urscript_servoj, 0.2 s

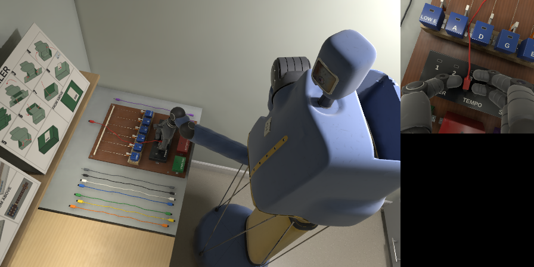R joints -10 -8 11 120 37 -92 33, 551 -328 50, 31 4 -95, 12 -99 -1, 20, tips 0 -22 159, 15 20 160, -15 20 160. Torso joints 933. Base. Camera 493 590 1557, -9 -55 -83, -99 -2 12
servoj([-0.1786, -0.1355, 0.1958, 2.1004, 0.6418, -1.5990, 0.5843])
rq_move(222)
set_thumb([0.000, -0.022, 0.159])
set_index([0.015, 0.020, 0.160])
set_middle([-0.015, 0.020, 0.160])
set_torso([0.933])
set_base([0.000, 0.000, 0.0000])

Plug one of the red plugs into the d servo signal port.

servoj([-0.1781, -0.1370, 0.1934, 2.0951, 0.6673, -1.5932, 0.5604])
set_index([0.015, 0.021, 0.161])
